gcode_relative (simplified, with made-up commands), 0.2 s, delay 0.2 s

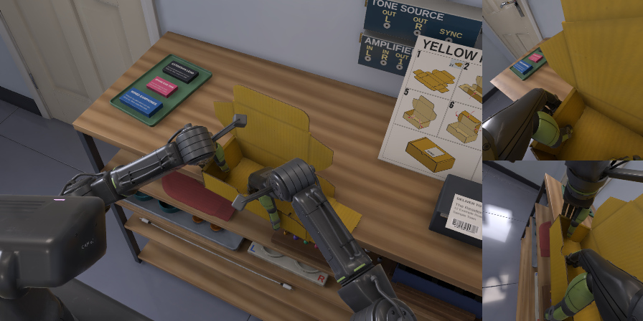R 501 -52 800, -2 -4 -100, 59 81 -5, 96, tips 16 -8 123, 21 105 125, 4 106 125, -13 107 122, -28 104 102. L 564 91 809, 19 -26 -95, -61 -79 10, 23, tips 17 -30 123, 21 -71 125, 5 -66 123, -12 -66 122, -27 -67 109. Base. Camera -51 -345 1704, 55 34 -76, 47 -88 -6

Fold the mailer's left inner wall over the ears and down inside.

T1 G91 G1 X0.0 Y0.0 Z0.0 A0.0 B0.0 C0.0 S95.2
T2 G91 G1 X-0.2 Y0.4 Z0.4 A0.0 B0.0 C0.0 S5.9
T2 M100 (thumb) 0.0 -3.0 -1.5
T2 M100 (index) 0.1 2.6 -1.0
T2 M100 (middle) 0.0 2.3 0.1
T2 M100 (ring) -0.1 1.0 0.0
T2 M100 (little) -0.1 1.2 0.0
